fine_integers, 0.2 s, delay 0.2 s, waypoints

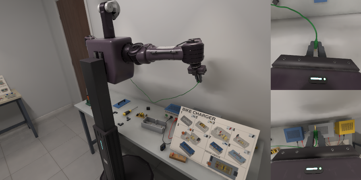R 472 -424 1167, 35 -10 -93, -2 -99 10, 11. L 472 299 1168, 34 4 -94, 10 99 8, 12. Base. Camera -545 -826 1586, 62 66 -41, 70 -71 -9
47195,-42390,116677,29908,7,5353,1150,47227,29894,116796,1658,27887,832,1159,0,0,0

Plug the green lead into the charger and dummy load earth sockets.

47212,-42236,116730,29910,10,5349,0,47241,30045,116748,1662,27885,840,0,-111,-386,1
